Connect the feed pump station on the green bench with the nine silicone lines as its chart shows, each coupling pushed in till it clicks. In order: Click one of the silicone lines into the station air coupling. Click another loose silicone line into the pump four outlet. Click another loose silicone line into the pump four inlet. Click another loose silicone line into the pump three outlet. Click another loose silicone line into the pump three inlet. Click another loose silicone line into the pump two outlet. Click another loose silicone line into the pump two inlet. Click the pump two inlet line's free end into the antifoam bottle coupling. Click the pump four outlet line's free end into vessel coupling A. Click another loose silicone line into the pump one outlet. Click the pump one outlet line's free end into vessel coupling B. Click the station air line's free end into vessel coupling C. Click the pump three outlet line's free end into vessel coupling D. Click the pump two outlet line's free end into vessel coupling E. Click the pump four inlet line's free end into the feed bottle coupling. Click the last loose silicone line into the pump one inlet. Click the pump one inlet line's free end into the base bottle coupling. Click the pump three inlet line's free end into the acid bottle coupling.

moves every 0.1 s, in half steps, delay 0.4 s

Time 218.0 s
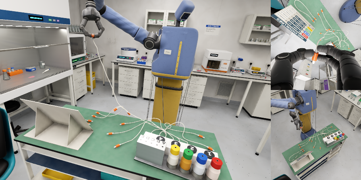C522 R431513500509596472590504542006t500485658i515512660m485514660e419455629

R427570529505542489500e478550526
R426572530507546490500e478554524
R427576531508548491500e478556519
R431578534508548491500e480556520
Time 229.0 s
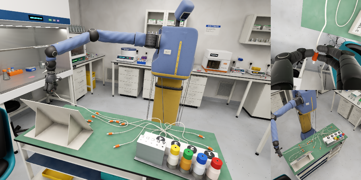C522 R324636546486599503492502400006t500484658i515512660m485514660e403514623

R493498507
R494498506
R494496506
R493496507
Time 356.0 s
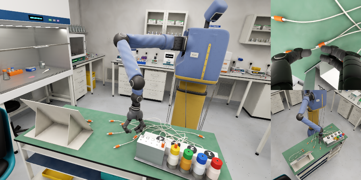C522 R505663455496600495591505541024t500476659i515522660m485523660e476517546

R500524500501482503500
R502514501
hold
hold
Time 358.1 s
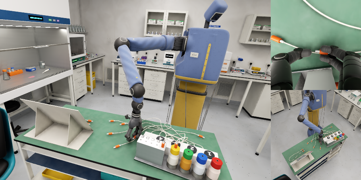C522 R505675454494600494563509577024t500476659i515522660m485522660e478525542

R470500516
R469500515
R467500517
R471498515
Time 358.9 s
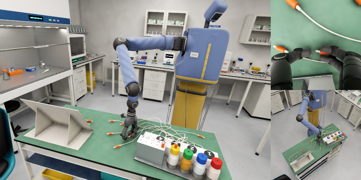C522 R496675458494600494564508577024t500476659i515523660m485522659e475525547

R504470500498514499500m500499500
R503472499499528497500i500499500m500499499e499496502
R502476501500550496500e500500500
R503478499502566494500
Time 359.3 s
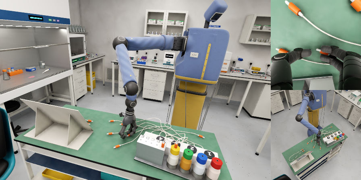C522 R494673459494600493564509577025t500476659i515523660m485523661e474524549

R502478501502574494500
R502476501502578494500
R503476502502578494500
R502478501502576494500e499514502
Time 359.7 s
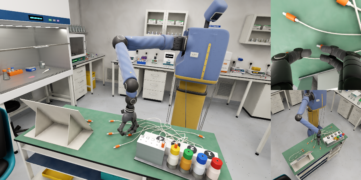C522 R494668459495600494583507556024t500476658i515522660m485523660e473522551

R503476499502578494500e500508500
R503476499503574495500
R501480498503562495500
R502490501504544498500
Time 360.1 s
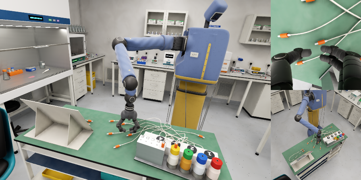C522 R494664459497600497600503502024t500476658i515522660m485522660e472526554

R500490500503524499500
hold
hold
hold
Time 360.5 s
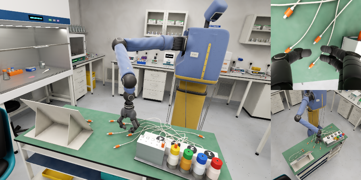C522 R494660459500600499588500453024t500476658i515522660m485522660e472527555

hold
hold
R501498503
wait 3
R512512508500516500500
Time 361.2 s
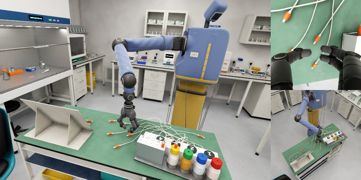C522 R494659458500600500585500448024t500476658i515522660m485522660e472528554

R520528517500530500500
R524538522500536500500
R523534520500536500500e501526503
R523534520500538500500
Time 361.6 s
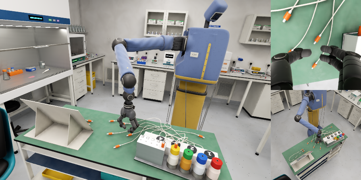C522 R494660459500600500585500447024t500476658i515522660m485522660e472528555

R521532519500534500500
R515532514500522500500
R507530504
R503522499
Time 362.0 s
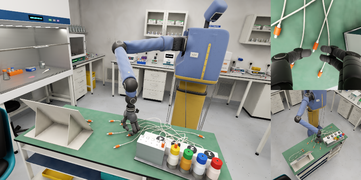C522 R498667462500600500570500428024t500476658i515522660m485522660e471533556

R502514501
R503508502
R503502502
R503500502
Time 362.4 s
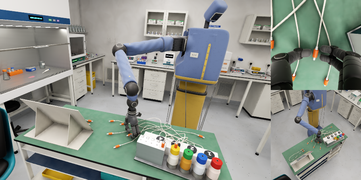C522 R500675465500600500557500418024t500476658i515522660m485522660e472538556

hold
hold
R505500503t500504500i500495500m500495500
hold
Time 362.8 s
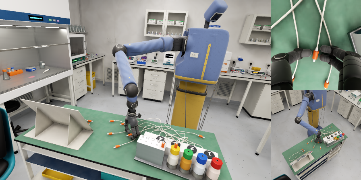C522 R500677465500600500557500418023t500476658i515522660m485522660e472540556

R505498503
Rt500503500i500495500m500496500
Rt500503501m500496501
Ri500495501m500496501
Rt500500501i500495500m500495500
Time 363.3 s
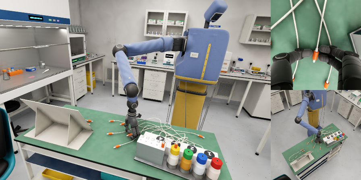C522 R501677465500600500557500418016t500479658i515518660m485518660e472540556

Rt500501499i500498499m500498499
Rt500509495i500493496m500493496
Rt500515492i500489494m500488494
R503492502t500516491i500488493m500487493
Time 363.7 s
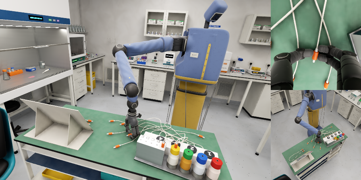C522 R501677465500600500557500418010t500482659i515514660m485515660e472540556

R503482502i500488493
R503470499i500487493m500487493
R502462501t500515492
R502460501e496480507
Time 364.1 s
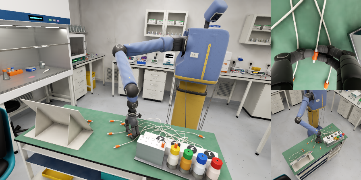C522 R501677465500600500557500418007t500483658i515513660m485514660e472540556

R502462501e497478501
R504474500e499486497
Re501502498
hold
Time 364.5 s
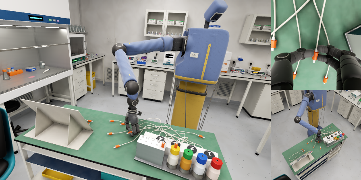C522 R501671465500600500557500418006t500484658i515512660m485514660e471538557

hold
hold
hold
R503480499
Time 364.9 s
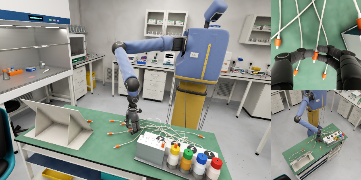C522 R501667465500600500557500418006t500484658i515512660m485514660e471534558

R504462498497504498500
R511450490483518489500
R519446481473532480500
R526448471468538472500
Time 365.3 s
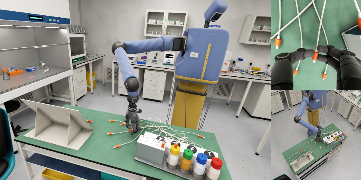C522 R501667465500600500557500418006t500484658i515512660m485514660e471534558

R532450461466542468500e478516581
R537454457468542465500
R538454456467540462500
R538456456468540460500
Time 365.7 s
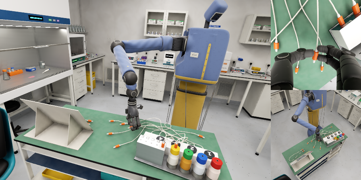C522 R503659462506599489546487412006t500484658i515512660m485514660e467533568

R537456457468540458500
R536456459470538454500
R536458459471536453500e500538552
R538458456471534453500e502538542
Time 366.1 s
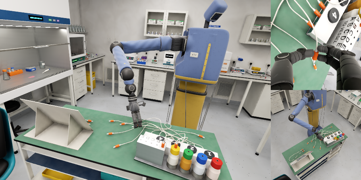C522 R511649452522590462511459409006t500484658i515512660m485514660e463537584

R539460454471532450500e505546532
R538464453472530448500
R539466451473530447500
R540472450473528447500
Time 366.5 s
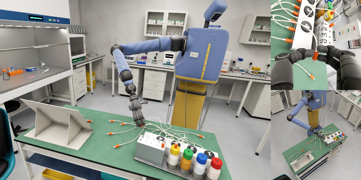C522 R519639441533568435466444424006t500484658i515512660m485514660e462544596

R538476448471524445500
R536484445471522445500e534594474
R535494442472520444500e544604462
R532510440474518448500e555614452
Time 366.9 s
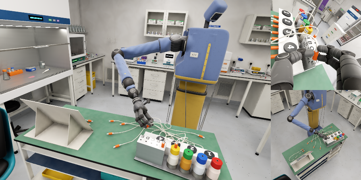C522 R527631429537541417432452445006t500484658i515512660m485514660e464554599

R528522442476514456500e560610451
R523524453484508473500
R515518467
R509510482
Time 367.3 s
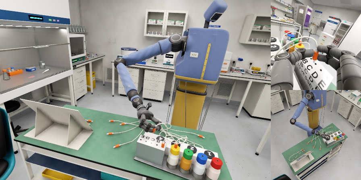C522 R534627418535514408412472462006t500484658i515512660m485514660e471572594

hold
hold
R502498501500502500500
hold
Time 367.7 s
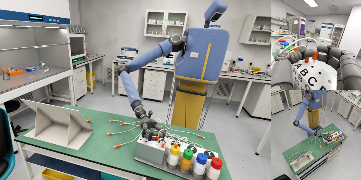C522 R538632407531497405406487469006t500484658i515512660m485514660e480588585

hold
hold
R503504502
R504512505501500498500
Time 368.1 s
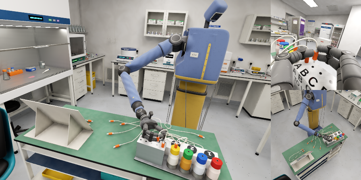C522 R538632407530497405405487470006t500484658i515512660m485514660e481589584

R502514504
R502512501
R502510501
R504508500
R504508500
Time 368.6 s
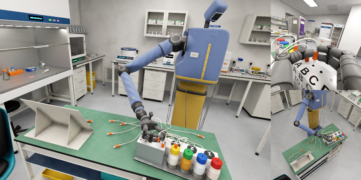C522 R538634407530497405405488470006t500484658i515512660m485514660e481590584

R503506502
R502504504
hold
hold
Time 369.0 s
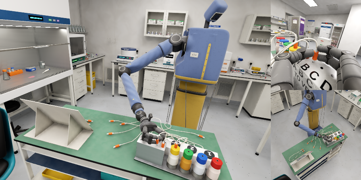C522 R538637407530497405405488470006t500484658i515512660m485514660e482591584

hold
R502504501
R502506501
R502506501
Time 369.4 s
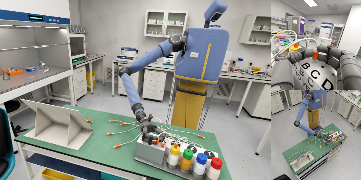C522 R538638407530497405405488470006t500484658i515512660m485514660e483592584

hold
hold
R503502502498500506500
R504504500496500509500
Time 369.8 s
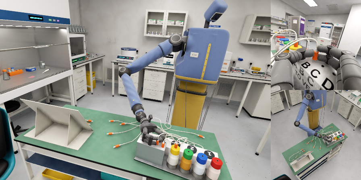C522 R538639407530497405405488470006t500484658i515512660m485514660e483593584

R504510500
R502514501
R502516501e504504493
R502518501
hold
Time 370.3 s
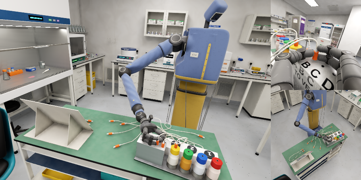C522 R538639407530497405406486470006t500484658i515512660m485514660e483593583

hold
R502508501
R502502501
hold
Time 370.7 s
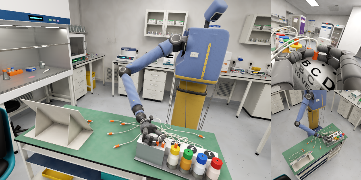C522 R538640407530497405406484470006t500484658i515512660m485514660e483592582

hold
R503498502
R503494502
hold
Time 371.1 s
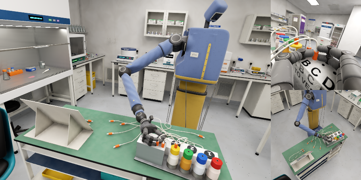C522 R538640407530499405406483470006t500484658i515512660m485514660e483592582

R502494501
hold
hold
Rt500513493i500489494m500488494
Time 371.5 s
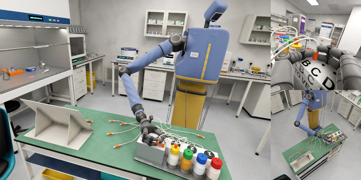C522 R538640407530498405406484470006t500484658i515512660m485514660e483592583

R502496501t500505497i500497497m500496497
Rt500495500i500507500m500505500
R503496502t500492501i500510500m500509500
R501496510t500491501i500510500m500509500
R497496519t500494501i500506501m500508500
R492492531t500498500m500505500
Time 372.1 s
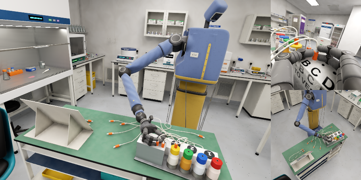C522 R538640407530498405406484470007t500484658i515513660m485514660e483592583

R491488540m500501500
R491486547t500501500m500498500
R487486549i500499500e481478537
R488486547
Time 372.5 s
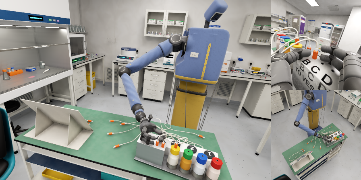C522 R537640409530497405406484471025t500475659i515523660m485523660e482592585

R491488540
R495492523
hold
hold
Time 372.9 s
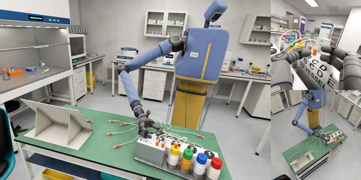C522 R535637418530497405406484471025t500476658i515523660m485523660e478588593

hold
R493486510501500503500
R482470524500496507500
R468440534500484519500
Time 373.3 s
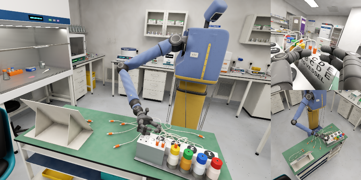C522 R533636424530497405406484471024t500476658i515522660m485523660e477586597

R466414538500474533500
R473388530499466542500e458402542
R491378525497460548500e473428535
R527384525495456549500e479440517
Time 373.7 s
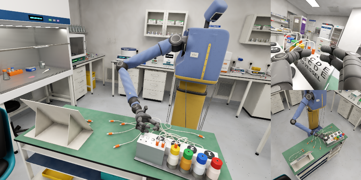C522 R530632427533498405407480468024t500476658i515522660m485523660e475583600

R563402529492456549500
R591432528487454549500
R605462530486454548500
R611484531485454545500
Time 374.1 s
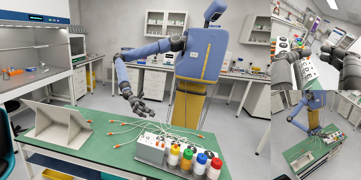C522 R526610433553510416428453449024t500476658i515522660m485523660e467565609

R610496533483454544500
R606508538481452545500e499466435
R602518542481452545500
R594526546479452544500
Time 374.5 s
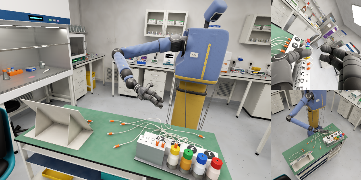C522 R545598440571525434468428438024t500476658i515522660m485523660e464554605

R586536548480452542500
R581544548480450542500
R579548544478450541500
R579550537478452541500
